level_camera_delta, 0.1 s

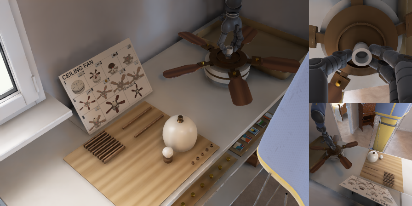R 350 1023 1559, 1 100 -1, 86 -1 51, 30, tips 0 -26 176, 15 26 178, -15 26 178. Base. Camera 1996, -2 66 75, 100 3 0

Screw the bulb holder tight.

R500500501500552500485t500508498i500494498m500495499 B500500500
